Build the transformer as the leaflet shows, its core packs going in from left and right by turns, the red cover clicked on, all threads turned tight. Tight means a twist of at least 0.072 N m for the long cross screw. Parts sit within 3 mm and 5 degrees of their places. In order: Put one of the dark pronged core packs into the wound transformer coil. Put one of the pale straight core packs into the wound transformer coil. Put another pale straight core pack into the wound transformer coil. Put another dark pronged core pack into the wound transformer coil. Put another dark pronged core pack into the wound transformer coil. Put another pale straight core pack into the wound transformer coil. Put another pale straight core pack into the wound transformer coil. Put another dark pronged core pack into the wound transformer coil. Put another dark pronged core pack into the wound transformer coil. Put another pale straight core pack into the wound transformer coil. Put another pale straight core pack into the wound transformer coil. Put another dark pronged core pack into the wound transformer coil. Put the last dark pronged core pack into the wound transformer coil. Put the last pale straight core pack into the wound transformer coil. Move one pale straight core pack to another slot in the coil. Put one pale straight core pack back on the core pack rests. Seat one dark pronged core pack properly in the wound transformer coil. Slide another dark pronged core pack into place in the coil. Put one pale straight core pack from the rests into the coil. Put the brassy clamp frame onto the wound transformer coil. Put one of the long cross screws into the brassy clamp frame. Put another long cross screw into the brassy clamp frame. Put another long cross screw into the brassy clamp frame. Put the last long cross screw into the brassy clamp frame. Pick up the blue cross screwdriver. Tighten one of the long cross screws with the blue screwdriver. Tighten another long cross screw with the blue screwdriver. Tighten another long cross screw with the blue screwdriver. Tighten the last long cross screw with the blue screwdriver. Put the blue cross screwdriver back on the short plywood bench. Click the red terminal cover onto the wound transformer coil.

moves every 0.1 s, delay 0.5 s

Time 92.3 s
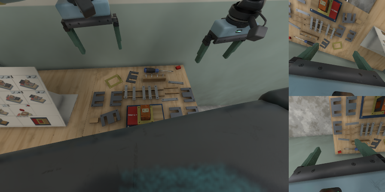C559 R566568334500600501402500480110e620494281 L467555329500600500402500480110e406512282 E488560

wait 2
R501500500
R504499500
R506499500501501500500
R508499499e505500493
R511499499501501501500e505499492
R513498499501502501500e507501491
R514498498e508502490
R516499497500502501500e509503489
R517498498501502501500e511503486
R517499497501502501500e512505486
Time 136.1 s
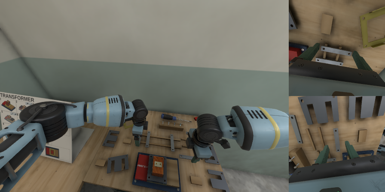C537 R557630305500600500499500400059e623545278 L495637332500600500516500599107e428561300 E500538

R500499500500468500500
R500499501500468500500
R500500501500468500500
R500500501500470500500e499496501
R500500500500474500500
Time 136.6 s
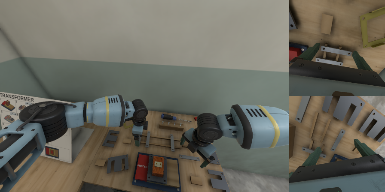C537 R557629305500600500556500417106e622544278 L495636332500600500516500599107e428561300 E500538

R500499500500480500500
R500500500499487500500
hold
R500500500500499500500
hold
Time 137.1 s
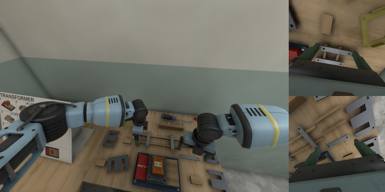C537 R557629305500600500593500463106e622542279 L495637332500600500516500599107e428561300 E500538

hold
hold
R500508500
R500515500
R500517500500499500500
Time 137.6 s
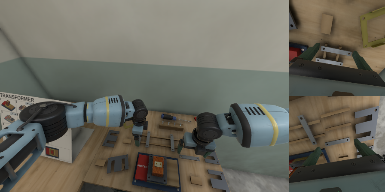C537 R557629306500600500599500483106e621541279 L495637332500600500516500599107e428561300 E500538

R500516500
R500513500
R500510499e498503502
R499505500e498500502
Re499499501
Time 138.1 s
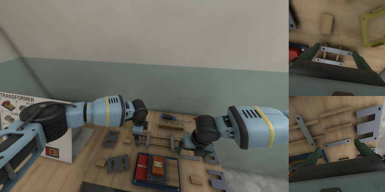C537 R557633305500600500599500483106e621543280 L495637332500600500516500599107e428561300 E500538

R500500500
hold
R501500500500500500479
hold
R500500500
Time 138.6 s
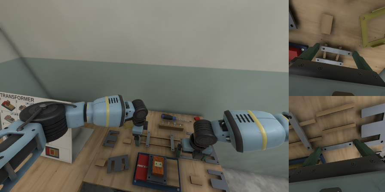C537 R557638305500600500599500484106e620546281 L495637332500600500516500599107e428561300 E500538

hold
R499498500
R499489500500501500500
R498479499500504500500
R492477495500513500500
R485481492500522500500
